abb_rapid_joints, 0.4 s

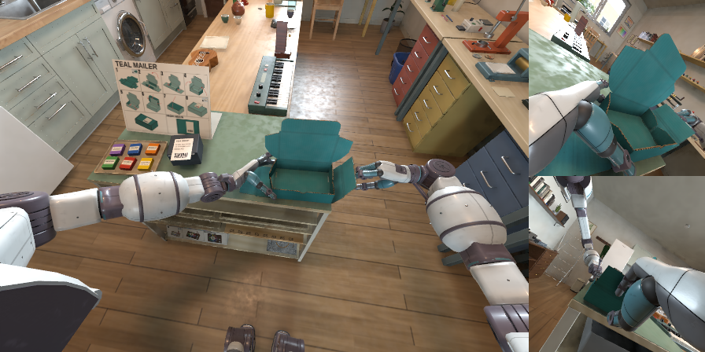R joints 33 39 -19 73 127 -86 -95, 599 -259 866, -1 74 -67, 0 67 74, 22, tips 21 28 153, 22 88 155, 8 54 93. L joints 51 50 -79 99 40 9 89, 591 27 836, -7 -94 -32, -100 8 0, 119, tips 22 16 151, 38 -178 119, 6 -150 152. Torso joints 537. Base. Head 8 55. Camera 140 10 1503, 57 8 -82, 14 -99 0
T_ROB_R: MoveAbsJ [32.8,39.0,-19.1,73.4,127.3,-86.2,-95.2], vmax, fine, tool0;
T_ROB_R: g_MoveTo 22.5;
T_ROB_R: Set_thumb [21.4,28.1,153.4];
T_ROB_R: Set_index [22.3,87.6,154.8];
T_ROB_R: Set_middle [8.5,54.3,93.1];
T_ROB_L: MoveAbsJ [51.2,50.0,-79.4,98.7,39.8,9.2,88.9], vmax, fine, tool0;
T_ROB_L: g_MoveTo 119.0;
T_ROB_L: Set_thumb [21.8,16.2,151.0];
T_ROB_L: Set_index [37.7,-177.6,119.0];
T_ROB_L: Set_middle [5.9,-150.3,152.4];
Set_torso [536.9];
Set_base [0.0,0.0,0.0];
Set_head [8.1,55.1];

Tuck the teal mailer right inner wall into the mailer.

T_ROB_R: MoveAbsJ [32.2,37.7,-20.1,77.9,126.3,-82.1,-92.8], vmax, fine, tool0;
T_ROB_R: g_MoveTo 23.0;
T_ROB_R: Set_thumb [21.5,27.6,152.9];
T_ROB_R: Set_index [22.6,88.3,154.2];
T_ROB_R: Set_middle [8.4,54.4,93.2];
T_ROB_L: MoveAbsJ [51.2,50.0,-79.5,98.7,39.8,9.2,89.0], vmax, fine, tool0;
T_ROB_L: g_MoveTo 118.5;
T_ROB_L: Set_thumb [21.6,12.7,152.2];
T_ROB_L: Set_index [37.8,-178.1,118.3];
T_ROB_L: Set_middle [6.2,-146.8,153.9];
Set_head [8.0,54.9];
